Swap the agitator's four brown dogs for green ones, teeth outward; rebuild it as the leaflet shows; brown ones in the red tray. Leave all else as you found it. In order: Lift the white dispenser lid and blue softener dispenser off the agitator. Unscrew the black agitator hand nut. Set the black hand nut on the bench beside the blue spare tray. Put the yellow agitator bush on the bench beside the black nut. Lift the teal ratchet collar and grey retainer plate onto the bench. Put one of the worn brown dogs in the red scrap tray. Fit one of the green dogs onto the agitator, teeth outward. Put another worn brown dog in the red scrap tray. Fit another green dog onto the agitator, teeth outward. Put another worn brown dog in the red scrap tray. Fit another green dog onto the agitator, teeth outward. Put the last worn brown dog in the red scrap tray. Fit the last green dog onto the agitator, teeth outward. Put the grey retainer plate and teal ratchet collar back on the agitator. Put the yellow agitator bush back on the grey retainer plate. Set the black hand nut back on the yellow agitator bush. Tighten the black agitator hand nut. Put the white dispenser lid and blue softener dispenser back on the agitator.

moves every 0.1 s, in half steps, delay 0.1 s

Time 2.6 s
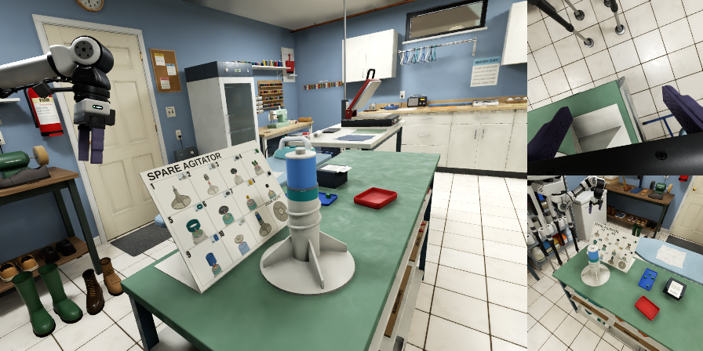C516 R401521391482595474430506571110e327483388

R534466448487506507500
R523476463492504505500
R511488481
R502496494498502500500
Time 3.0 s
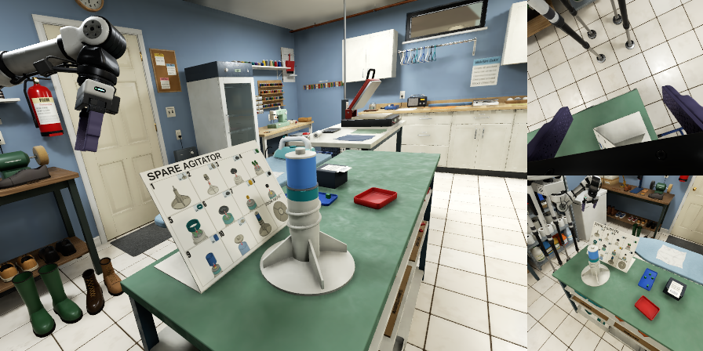C516 R407514381476591467432508573110e334480390

R500500500
R500500500498500500500
hold
hold
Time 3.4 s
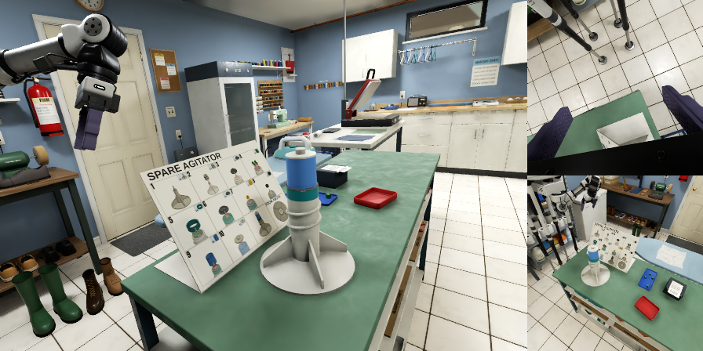C516 R407514381476591466433509573110e334480390

hold
B500495502
B500485506
B499475509
B499469511
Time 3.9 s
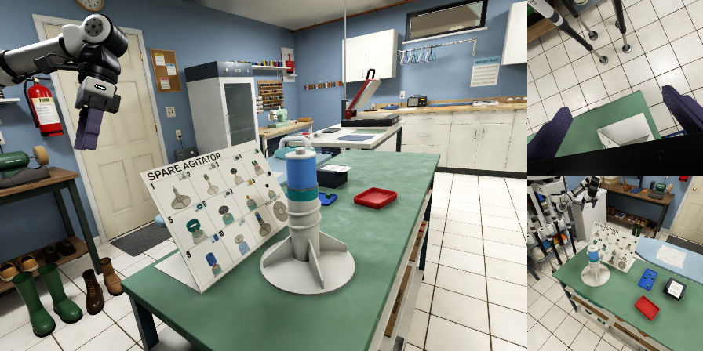C516 R408514381476591466432510573110e335480388

R502500498 B499467512
B500470512
B500477509
B500486505
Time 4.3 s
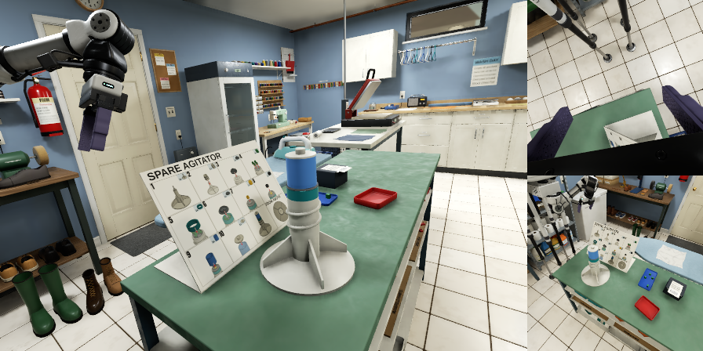C516 R416514374477591465430509570110e342480379

hold
hold
B500500501
B500498501
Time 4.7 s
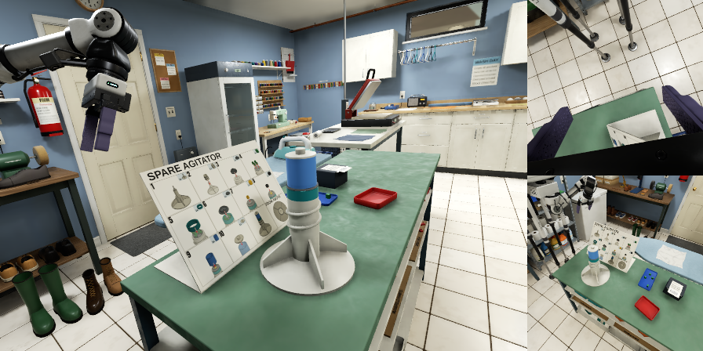C516 R417514374477591465429509570110e343480379

B500496502
B500495502
B500494502
B500493502
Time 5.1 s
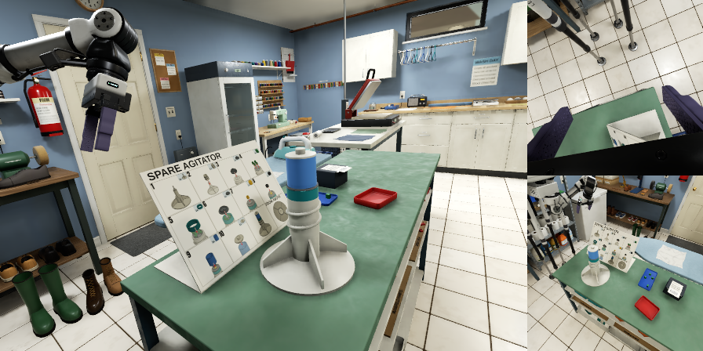C516 R417514373478591465429509570110e344480378

B500492503
B499492503
B499492503
B500491503
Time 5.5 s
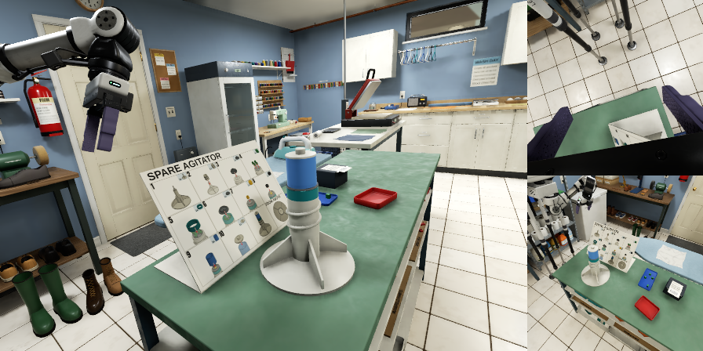C516 R419514372478591465428509569110e345480376

B500490504
B500490504
B500489504
B500489504
